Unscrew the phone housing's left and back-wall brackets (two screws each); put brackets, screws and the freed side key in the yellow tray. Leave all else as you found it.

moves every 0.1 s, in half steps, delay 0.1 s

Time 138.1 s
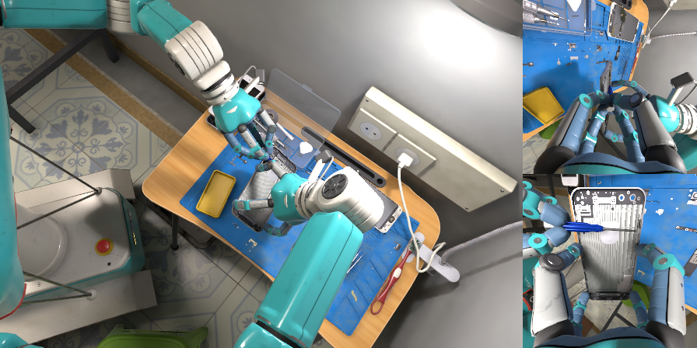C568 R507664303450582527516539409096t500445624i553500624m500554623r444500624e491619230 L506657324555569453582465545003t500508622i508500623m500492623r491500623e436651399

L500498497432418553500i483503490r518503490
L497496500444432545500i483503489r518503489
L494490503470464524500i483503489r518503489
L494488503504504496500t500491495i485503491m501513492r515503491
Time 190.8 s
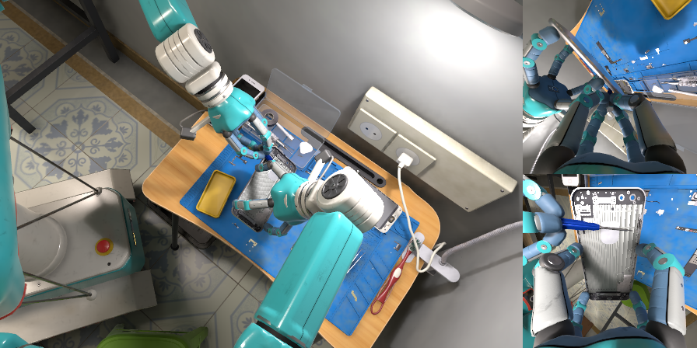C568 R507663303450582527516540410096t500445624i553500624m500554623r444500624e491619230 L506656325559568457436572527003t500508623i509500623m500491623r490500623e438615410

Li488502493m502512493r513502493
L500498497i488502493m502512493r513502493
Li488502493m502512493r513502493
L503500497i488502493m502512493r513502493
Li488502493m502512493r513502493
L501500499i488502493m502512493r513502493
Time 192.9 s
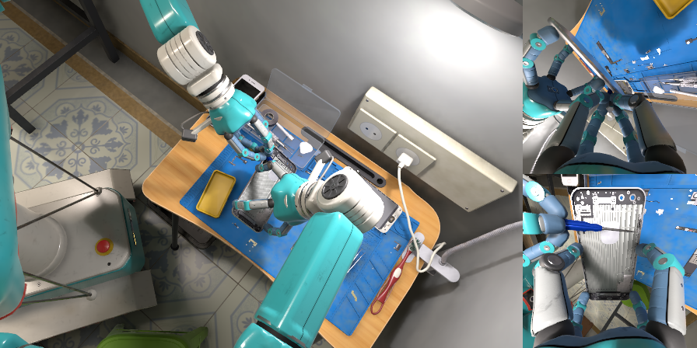C568 R507664303450582527516540410096t500445624i553500624m500554623r444500624e491619230 L506657324559568457436572527003t500508623i509500623m500491623r490500624e438615409

Li488502493m502512493r513502493
Li488502493m502512493r513502493
Li488502493m502512493r513502493
Li488502493m502512493r513502493
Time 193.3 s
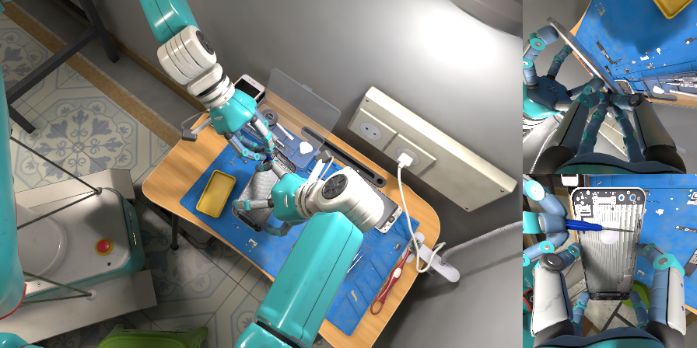C568 R507664303450582527516540410096t500445624i553500624m500554623r444500624e491619230 L506657324559568457436572527003t500508623i509500623m500491623r490500624e438615409

L496494501i488502493m502512493r513502493e499492501
L496492501i488502493m502512493r513502493
L499494501i488502493m502512493r513502493
L500500500i488502493m502512493r513502493
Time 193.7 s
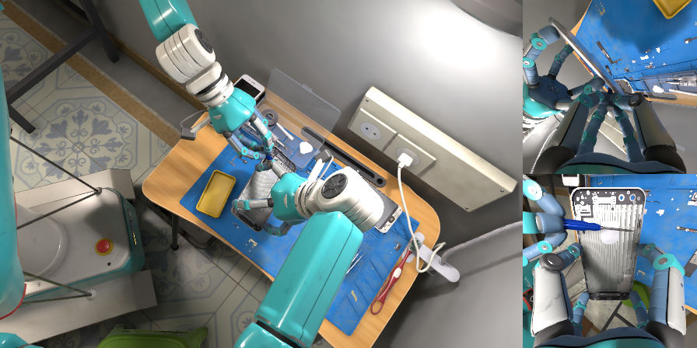C568 R507663303450582527516540410096t500445624i553500624m500554623r444500624e491618230 L506656325559568457436572527003t500509623i509500623m500491623r490500624e438614409

L501502499i488502493m502512493r513502493
L502500496i488502493m502512493r513502493
Li488502493m502512493r513502493
Lt500492495i488502493m502512493r513502493
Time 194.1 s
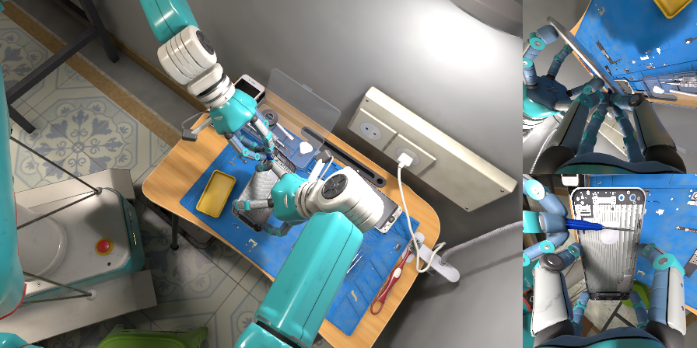C568 R507664303450582527516540410096t500445624i553500624m500554623r444500624e491619230 L506657324559568457436572527003t500509623i509500623m500491623r490500624e438614409

Li488502493m502512493r513502493
Li488502493m502512493r513502493
Li488502494m502512493r513502493
Li488502494m502512493r513502493
Li488502494m502512493r513502493
Li488502493m502512493r513502493
L501500499487486509500i488502493m502512493r513502493
L501500499460454531500i488502493m502512493r513502493
L499500499441428548500i487502493m502513493r514502493
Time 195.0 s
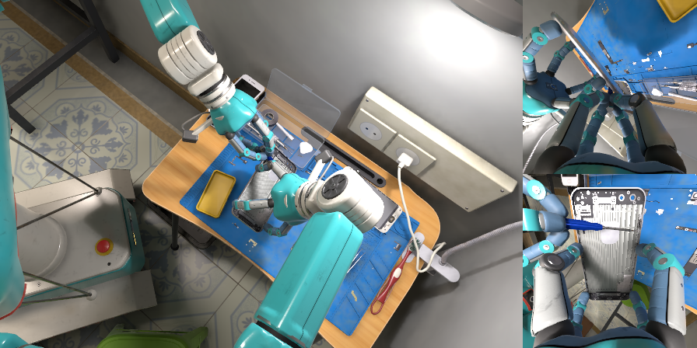C568 R507664303450582527516539409096t500445624i553500624m500554623r444500624e491619230 L506657324559569457430570516003t500508622i508500623m500491623r490500624e438615409

L497498500434418555500t500491495i486502492m502514491r515502491
L499498499432416553500t501490494i484502491m502516490r517502490
L500498500432414553500i484502490m502517490r518502489
L499498499432416553500t501489494i484502490m502517490r518502489
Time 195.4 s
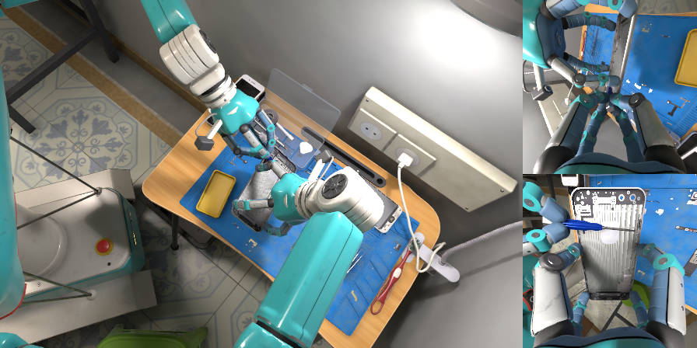C568 R507664303450582527516540409096t500445624i553500624m500554623r444500624e491619230 L506657324557571458423529443003t500508622i508500623m500492623r491500623e439623408

L499498499432416553500i484502490m502516490r517502489
L500498500431416555500i484502491m502516490r517502490
L499498499431416555500i484502491m502517490r517502490
L499498499432416553500i484502491m502517490r517502490
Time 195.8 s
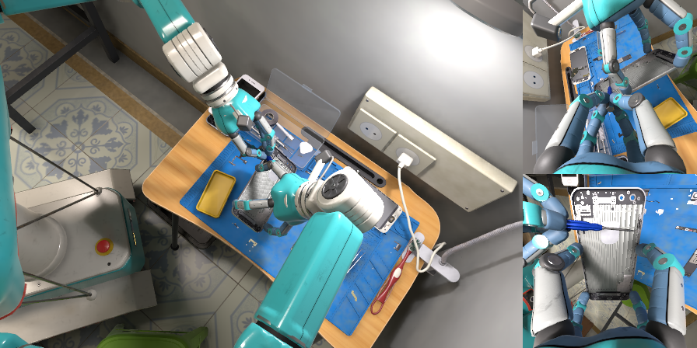C568 R507664303450582527516540410096t500445624i553500624m500554623r444500624e491619230 L506657325555572457473467410003t500508622i508500623m500492623r491500623e438632406

L499498499434416555500i484502490m502517490r517502490
L499498499434416555500i484502490m502517490r517502490
L499498499432416553500i484502490m502517490r517502490
L499498499432416553500i484502491m502517490r517502490
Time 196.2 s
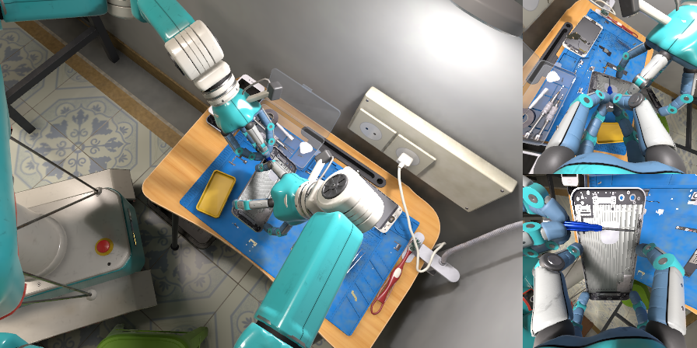C568 R507664303450582527516540410096t500445624i553500624m500554623r444500624e491619230 L506657324553572455544431442003t500508622i508500623m500492623r491500623e438642403

L499498499432416553500i484502491m502517490r517502490
L499496499432416553500i484502491m502517490r517502490
L499498499432418553500i484502490m502517490r517502490
L500498497431418555500i483502490m502517490r517502490
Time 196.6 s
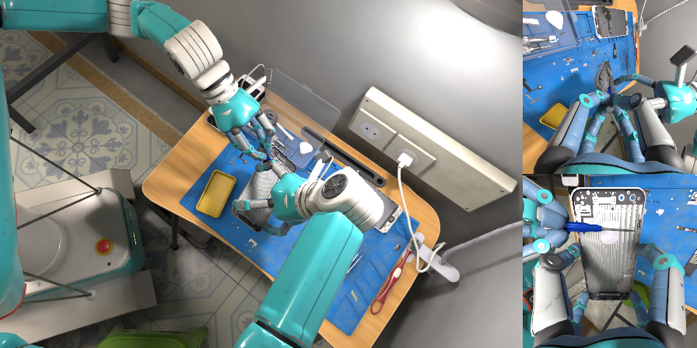C568 R507664303450582527516540410096t500445624i553500624m500554623r444500624e491619230 L506657324555569453583447517003t500508622i508500623m500492623r491500623e436652399

L500496497432416556500i483502490m502517490r517502490
L499496499434416555500i484502491m502517490r517502490
L499496499432416553500i484502490m502517490r517502490
L497496500445432544500i483502490m502517490r517502490
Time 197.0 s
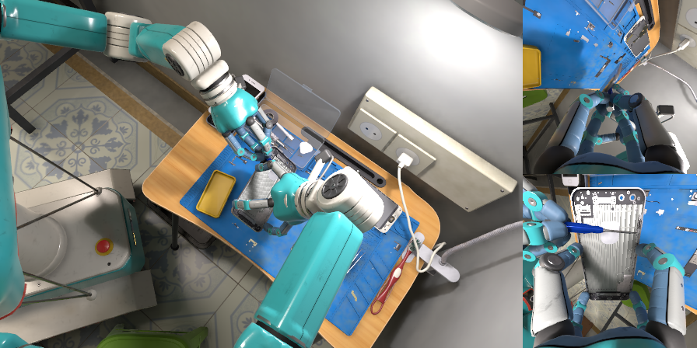C568 R507663303450582527516540410096t500445624i553500624m500554623r444500624e491619230 L506657324557568453562504579003t500508622i508500623m500492623r491500623e434661390

L494490503472464523500i483502490m502517490r517502490
L493488504493490507500t501491495i486502492m502514492r515502492
Lt500493496i488502493m502512493r512502493
Li488502493m502512493r512502493
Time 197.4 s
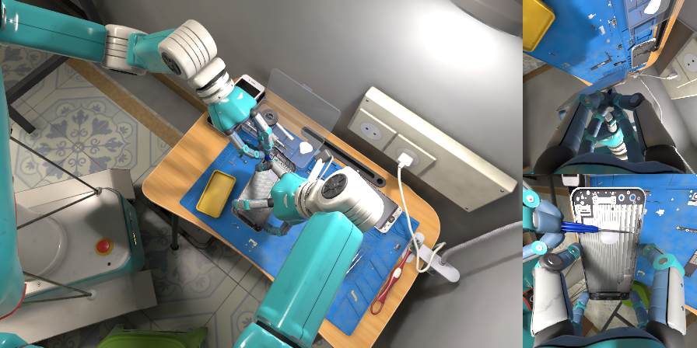C568 R507663303450582527516540410096t500445624i553500624m500554623r444500624e491619230 L505656325557567453539528588003t500508623i508500623m500492623r490500623e432666385

Li488502493m502512493r513502493
Li488502493m502512493r513502493
Li488502493m502512493r513502493
Li488502493m502512493r513502493
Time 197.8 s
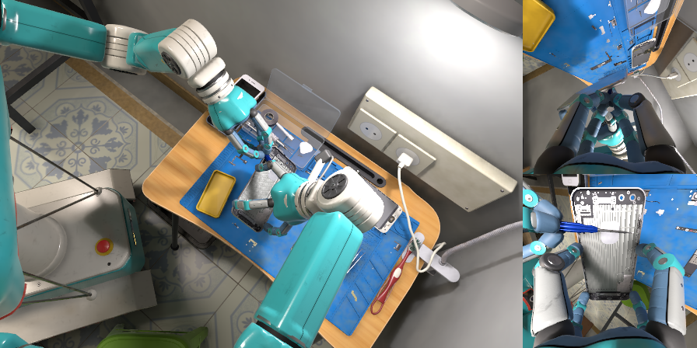C568 R507663303450582527516540410096t500445624i553500624m500554623r444500624e491619230 L505656325557567453539527588003t500509623i509500623m500491623r490500623e432666385

Li488502493m502512493r513502493
Li488502493m502512493r513502493
L496488504i488502493m502512493r513502493
L487470512i488502493m502512493r513502493
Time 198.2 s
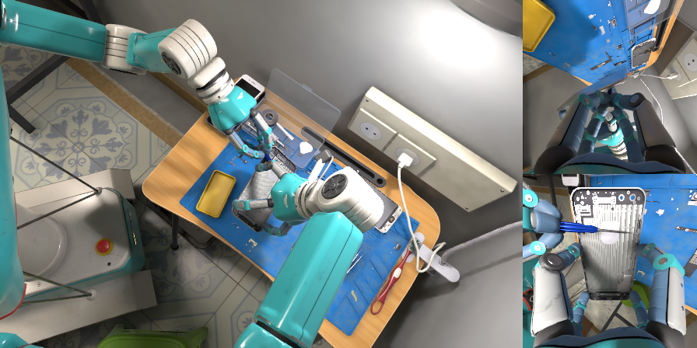C568 R507664303450582527516540410096t500445624i553500624m500554623r444500624e491619230 L505656325557567453540527588003t500509623i509500623m500491623r490500623e432665385

L472448523i488502493m502512493r513502493
L457432533i488502493m502512493r513502493
L445436534i488502493m502512493r513502493
L435460529501498499500i488502493m502512493r513502493e493492536
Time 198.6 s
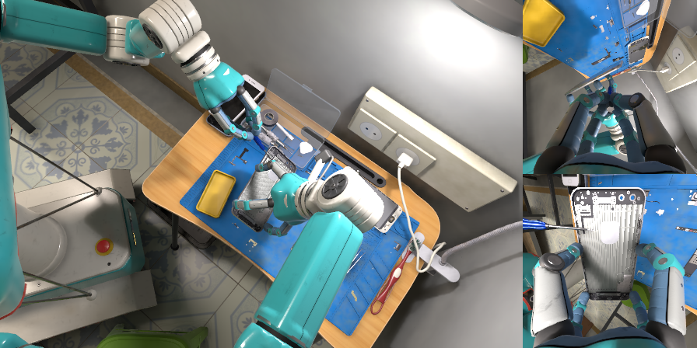C568 R507663303450582527516540410096t500445624i553500624m500554623r444500624e491619230 L498645330558567453539527588003t500509623i509500623m500491623r490500623e434662389

L433500515504494499500t500492496i487502493m502513493r513502493e481506542
L442546493506494497500i488502493m502512493r513502493
L453578478506494497500i488502493m502512493r513502493
L457586474506494497500i488502493m502512493r513502493
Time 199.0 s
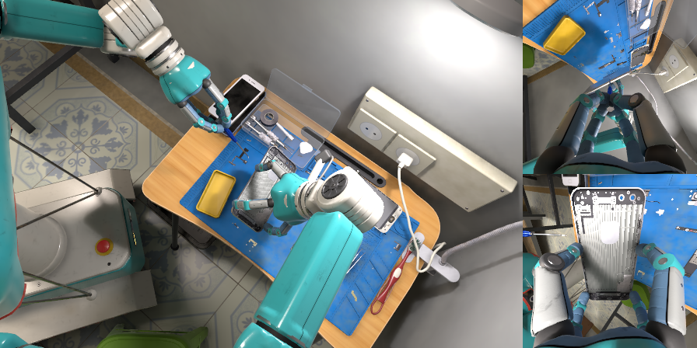C568 R507664303450582527516540410096t500445624i553500624m500554623r444500624e491619230 L486649332560568457537524590003t500509623i509500623m500491623r490500623e430664395

L458586471506494497500i488502493m502512493r513502493
L458586471506492497500i488502493m502512493r513502493
L464580476506494497500i488502493m502512493r513502493
L477566480504496499500i488502493m502512493r513502493
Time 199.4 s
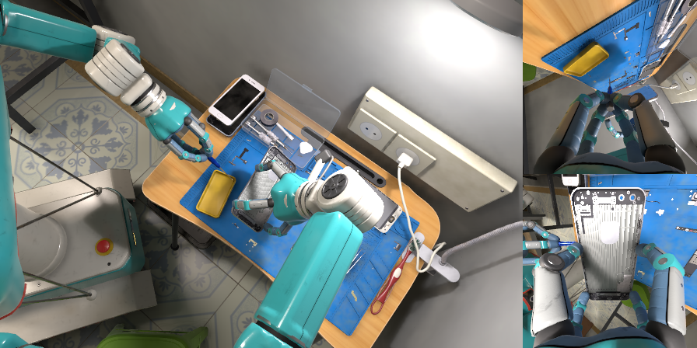C568 R507663303450582527516540410096t500445624i553500624m500554623r444500624e491619230 L477668326564568464532519593003t500509623i509500623m500491623r490500623e419677394

L488550487503498500500i488502493m502512493r513502493
L496528493i488502493m502512493r513502493e487510504
L500512497i488502493m502512493r512502493
Li488502493m502512493r512502493
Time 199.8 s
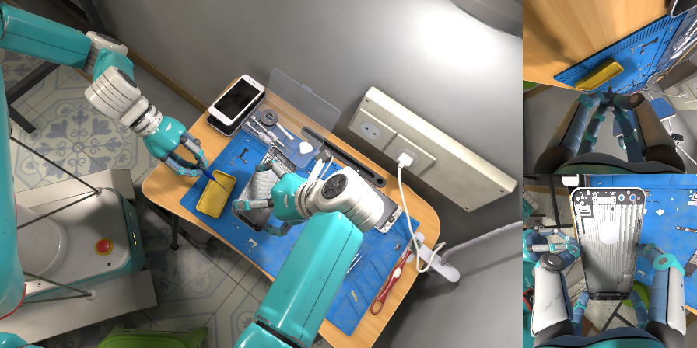C568 R507664303450582527516540410096t500445624i553500624m500554623r444500624e491619230 L475678324564568466531518593003t500509623i509500623m500491623r490500623e413682393

Li488502493m502512493r512502493
L500496500i488502493m502512493r513502493
Li488502493m502512493r512502493
Li488502493m502512493r512502493
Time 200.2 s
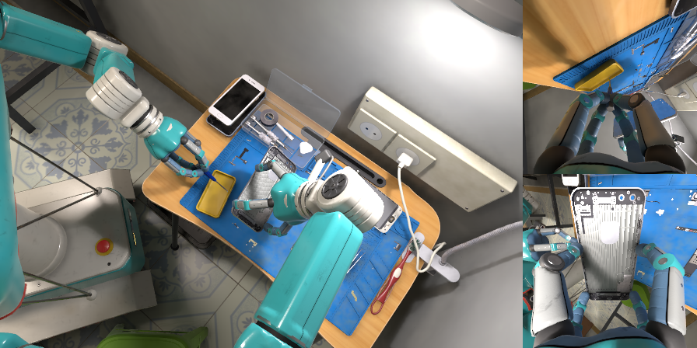C568 R507663303450582527516540410096t500445624i553500624m500554623r444500624e491619230 L475678324564569466531518593003t500509623i509500623m500491623r490500623e413682394

Li488502493m502512493r512502493
L500496500501498499500i488502493m502512493r512502493
Li488502493m502512493r512502493
L499498499500500500500i488502493m502512493r512502493
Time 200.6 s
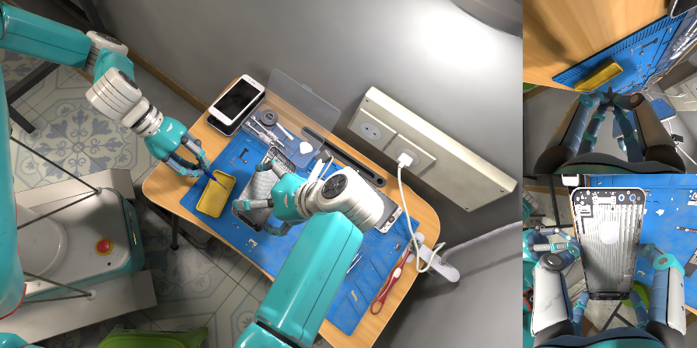C568 R507663303450582527516540410096t500445624i553500624m500554623r444500624e491619230 L475678324565568466530517594003t500509623i509500623m500491623r490500623e413682394

L497498500i488502493m502512493r512502493
Li488502494m502512494r512502494
Li488502494m502512494r512502494
Li488502493m502512493r512502494
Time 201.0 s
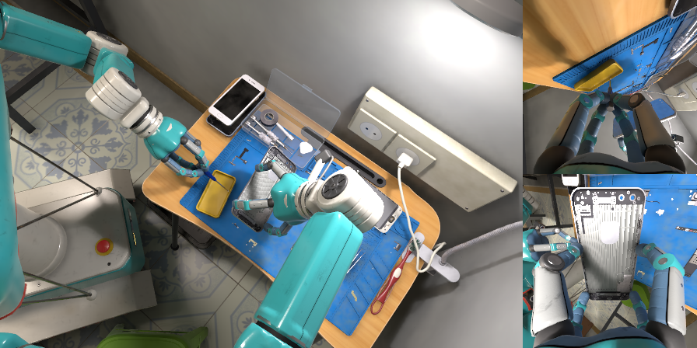C568 R507663303450582527516540410096t500445624i553500624m500554623r444500624e491619230 L475678324565569466531517594004t500508623i509500623m500491623r490500623e413682394

Li488502493m502512493r512502493
Li488502493m502512493r512502493
Li488502493m502512493r513502493
Li488502493m502512493r512502494
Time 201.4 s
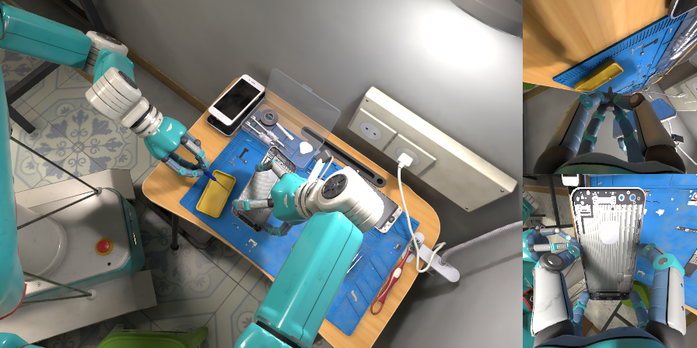C568 R507663303450582527516540410096t500445624i553500624m500554623r444500624e491619230 L475678324564569466531517594003t500508623i508500623m500491623r490500623e413682394

Li488502493m502512493r512502494
Li488502493m502512493r512502493
Li488502493m502512493r513502493
Li488502493m502512493r513502493
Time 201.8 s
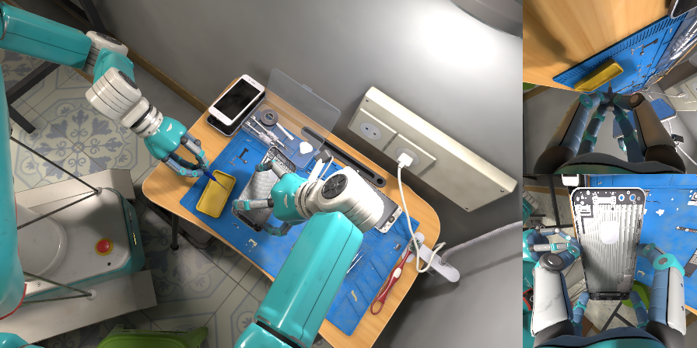C568 R507663303450582527516540410096t500445624i553500624m500554623r444500624e491619230 L475678324564569466531517594003t500509623i508500623m500491623r490500623e413682394

Li488502493m502512493r512502493
Li488502493m502512493r512502493
Li488502493m502512493r512502493
Li488502493m502512493r512502494
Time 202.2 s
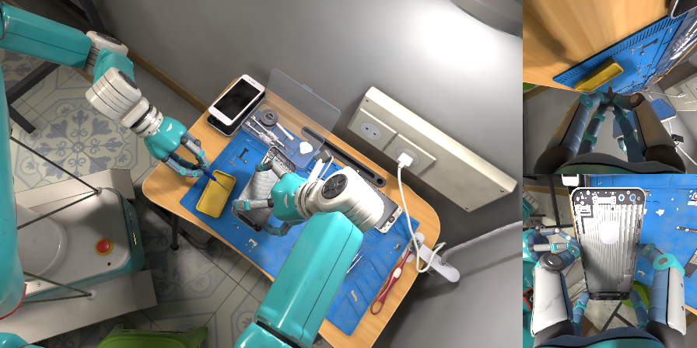C568 R507663303450582527516540410096t500445624i553500624m500554623r444500624e491619230 L475678324564569466531517594003t500508623i508500623m500491623r490500623e413682394

Li488502493m502512493r512502494
Li488502493m502512493r512502494
Li488502493m502512493r512502493
Li488502493m502512493r512502493
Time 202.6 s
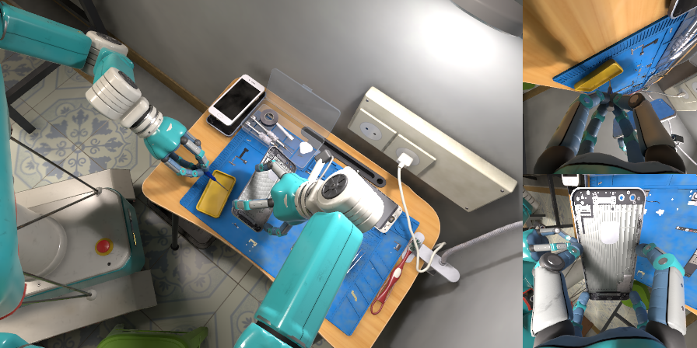C568 R507663303450582527516540410096t500445624i553500624m500554623r444500624e491619230 L475678324564569466531517594003t500509623i508500623m500491623r490500624e413682394

Lt500492495i488502493m502512493r512502493
Li488502493m502512493r512502494
Li488502493m502512493r512502494
Li488502493m501512493r512502494
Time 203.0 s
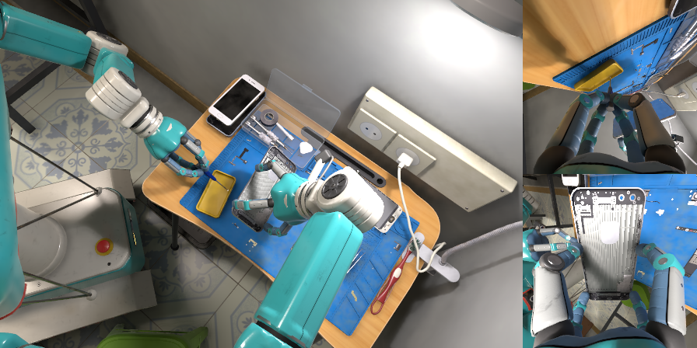C568 R507663303450582527516540410096t500445624i553500624m500554623r444500624e491619230 L475678324564569466531517594003t500508622i508500623m500491623r490500623e413682394

Li488502493m501512493r512502493
Li488502493m501512493r512502493
Li488502493m501512493r512502493
Li488502494m501512493r512502494
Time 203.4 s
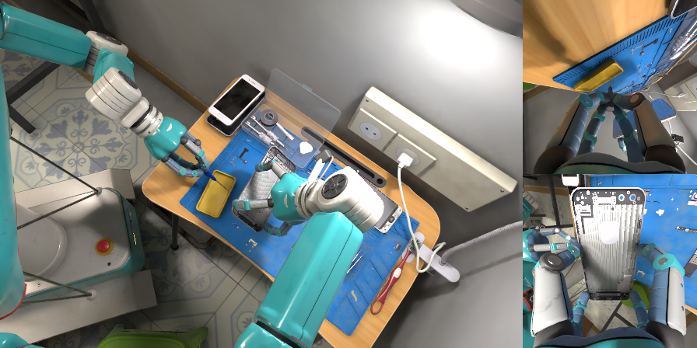C568 R507663303450582527516540410096t500445624i553500624m500554623r444500624e491619230 L475678324564569466531517594003t500508622i508500623m500491623r490500623e413682394

Li488502494m501512493r512502494
Li488502494m501512493r512502494
Li488502493m501512493r512502494
Li488502493m501512493r512502494
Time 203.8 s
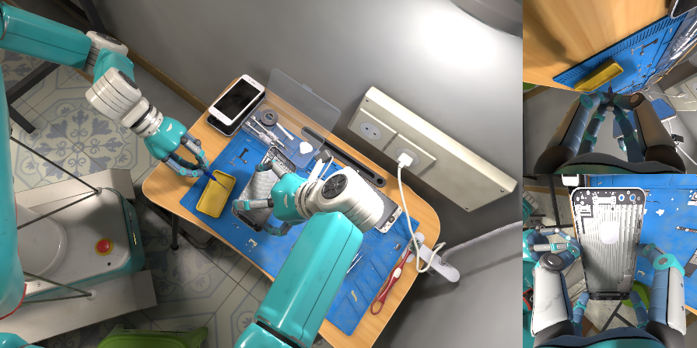C568 R507663303450582527516540410096t500445624i553500624m500554623r444500624e491619230 L475678324564569466531517594003t500508622i509500623m500491623r490500624e413682394

Li488502493m501512493r512502494
Li488502493m501512493r512502493
Li488502493m501512493r513502493
Li488502493m501512493r513502493
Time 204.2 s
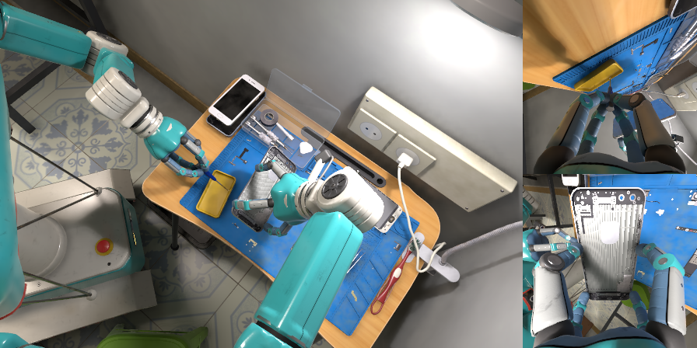C568 R507663303450582527516540410096t500445624i553500624m500554623r444500624e491619230 L475678324564569466531517594003t500508622i508500623m500491623r490500624e413682394

Li488502493m501512493r512502494
Li488502493m501512493r512502494
Li488502493m501512493r512502494
Li488502493m501512493r513502493
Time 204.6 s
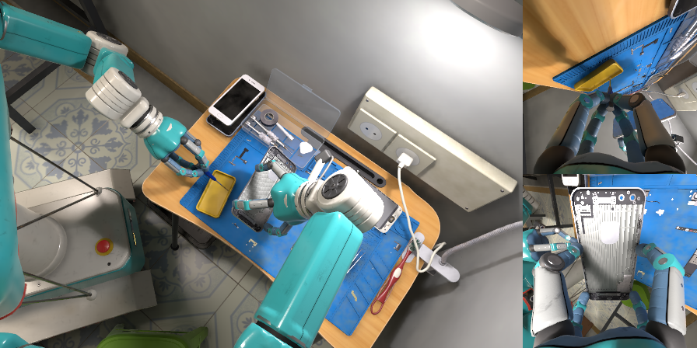C568 R507663303450582527516540410096t500445624i553500624m500554623r444500624e491619230 L475678324564569466531517594003t500508622i508500623m500491623r490500624e413682394

Li488502493m501512493r513502493
Li488502493m501512493r513502493
Li488502493m501512493r513502493
Li488502493m501512493r513502493
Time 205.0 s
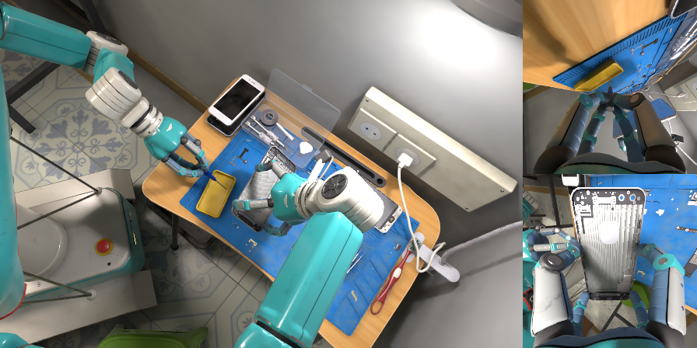C568 R507663303450582527516540410096t500445624i553500624m500554623r444500624e491619230 L475678324564569466531517594003t500508622i508500623m500491623r490500624e413682394

Li488502493m501512493r513502493
Li488502493m501512493r513502493
Lt500492496i488502493m501512493r513502493
Li488502493m501512493r513502493
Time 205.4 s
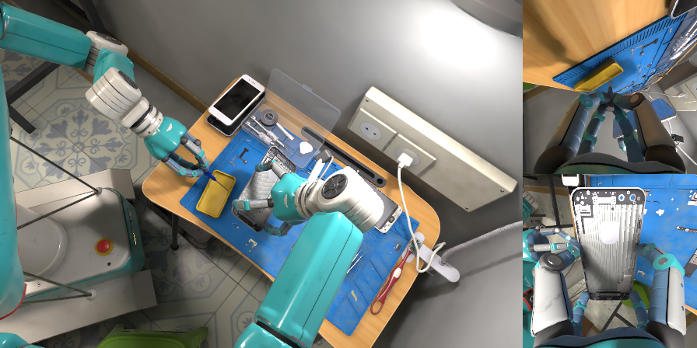C568 R507663303450582527516540410096t500445624i553500624m500554623r444500624e491619230 L475678324564569466531517594003t500508622i508500623m500491623r490500624e413682394

Li488502493m501512493r513502493
Li488502493m501512493r513502493
Li488502493m501512493r513502493
Li488502493m501512493r513502493
